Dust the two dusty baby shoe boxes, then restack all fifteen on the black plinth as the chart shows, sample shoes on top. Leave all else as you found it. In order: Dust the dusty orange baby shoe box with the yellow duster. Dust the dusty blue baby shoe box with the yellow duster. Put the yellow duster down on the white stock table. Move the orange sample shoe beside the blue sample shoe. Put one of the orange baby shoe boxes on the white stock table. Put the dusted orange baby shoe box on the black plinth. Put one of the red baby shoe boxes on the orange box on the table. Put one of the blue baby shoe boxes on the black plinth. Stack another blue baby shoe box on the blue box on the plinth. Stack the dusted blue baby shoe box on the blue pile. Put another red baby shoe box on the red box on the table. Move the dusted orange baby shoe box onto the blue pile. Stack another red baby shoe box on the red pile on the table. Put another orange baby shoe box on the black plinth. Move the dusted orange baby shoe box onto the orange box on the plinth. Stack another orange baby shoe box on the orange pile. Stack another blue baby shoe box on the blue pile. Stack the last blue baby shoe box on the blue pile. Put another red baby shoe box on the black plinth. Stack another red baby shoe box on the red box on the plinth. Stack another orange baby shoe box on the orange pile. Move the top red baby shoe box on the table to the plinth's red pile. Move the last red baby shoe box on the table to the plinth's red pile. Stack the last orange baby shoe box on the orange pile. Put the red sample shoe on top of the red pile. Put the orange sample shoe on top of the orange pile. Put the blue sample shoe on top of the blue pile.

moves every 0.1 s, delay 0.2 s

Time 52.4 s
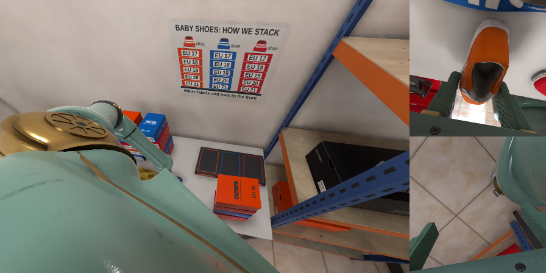C551 R557740176500600500425500566110e554613168 L449690299492590457598500481047e422576330 E541550

L500509501
L500506501501500500523
hold
L500501500500500500500
hold
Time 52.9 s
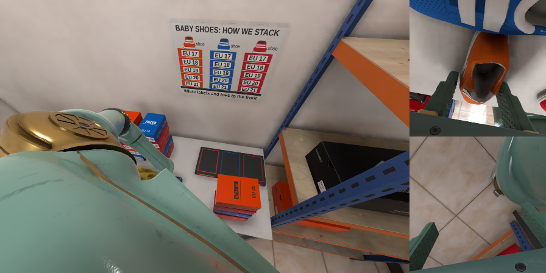C551 R557740176500600500425500566110e554613168 L449695300492590458598500481070e425580329 E541550

hold
hold
L500491500
L500481500
L500468500
L499457501500500500540
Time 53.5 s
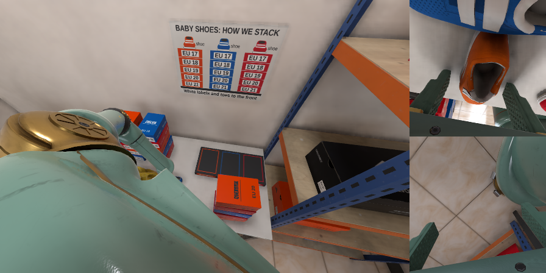C551 R557740176500600500425500566110e554613168 L449691300492590458598500481070e423577330 E541550

L497450504
L495447507
L494447509500500500500
L493446510
L492446511
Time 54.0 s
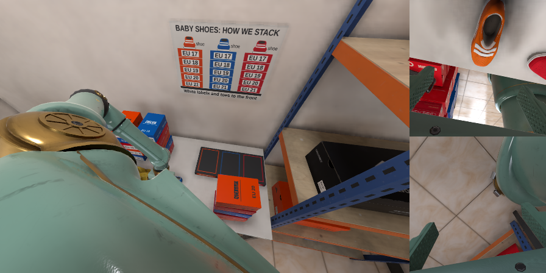C551 R557740176500600500425500566110e554613168 L447666303492591459598500481110e409558330 E541550

L492447512500500500500
L491448514
L488451517500500500500
L483459526501500500500
L477468535502500500500e483482477
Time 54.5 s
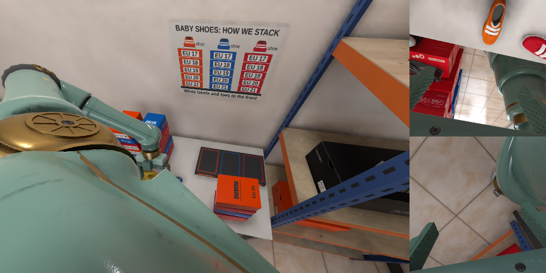C551 R557740176500600500425500566110e554613168 L442638310493591460598500481110e394539320 E541550

L473475541502500500500e486487480
L472479543502499500500e491491486
L472480544502499500500e494494490
L472480544503500500500
L471481544503500500500
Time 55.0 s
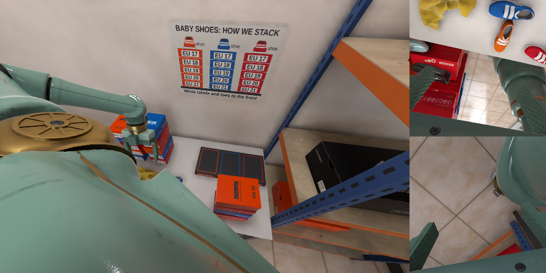C551 R557740176500600500425500566110e554613168 L429624331494593464598500482110e388532311 E541550

L471482544503500500500
L471487545503500500500
L470492546504500500500
L470497547504500500500
L470499547504500500500
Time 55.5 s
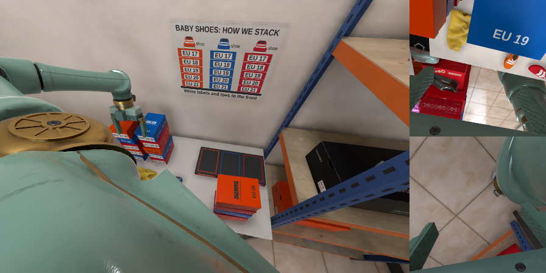C551 R557740176500600500425500566110e554613168 L415616352495595468598499482110e389533312 E541550

L470501547504499500500
L470501546504499500500
L475500540504500501500
L480500531
L489501517502500501500
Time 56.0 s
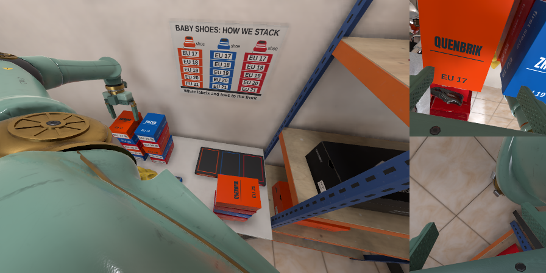C551 R557740176500600500425500566110e554613168 L399616376497596473599499484110e398540324 E541550

hold
L499500501
hold
hold
L499510493
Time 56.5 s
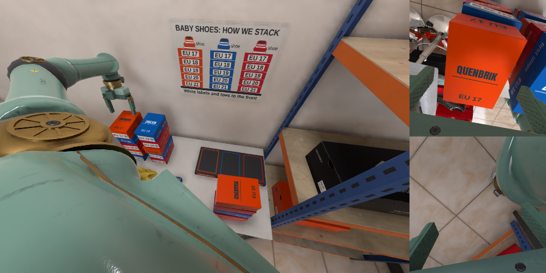C551 R557740176500600500425500566110e554613168 L395616382496597475599500484110e401542327 E541550

L498520487
L497529486
L498533489
L499529492
L499521495
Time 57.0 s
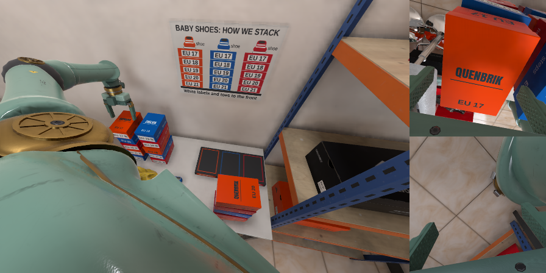C551 R557740176500600500425500566110e554613168 L394627377496597475599500484110e400543326 E541550

L499513497
L500509498
L500505499
L500503499
L500502499
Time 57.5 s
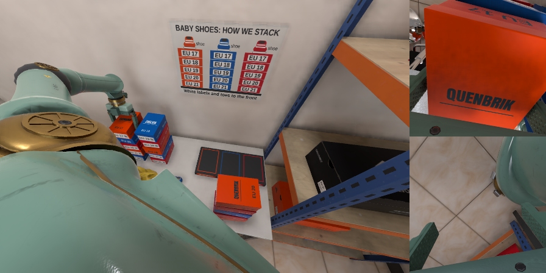C551 R557740176500600500425500566110e554613168 L393635376496597475599500484110e402545327 E541550

hold
hold
L500499500500501500491
hold
L500499500500500500491
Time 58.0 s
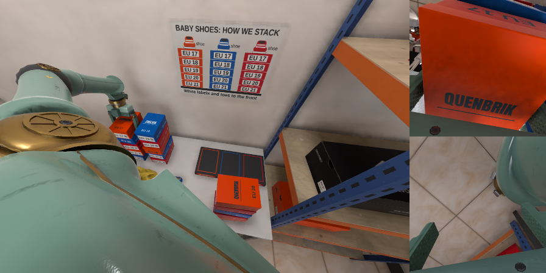C551 R557740176500600500425500566110e554613168 L393635375496597476599500484110e402545327 E541550

hold
L500499500
L500495500
L500489500
L500484500
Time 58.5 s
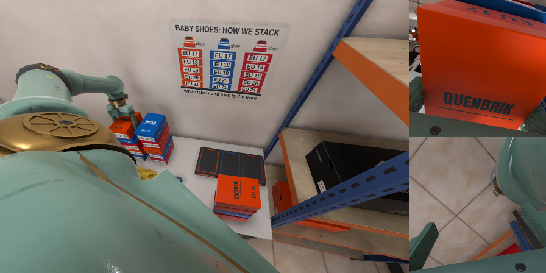C551 R557740176500600500425500566110e554613168 L393635375496597475599500483098e401545327 E541550

L501482499
L500484499
L500487500
L500492500
hold
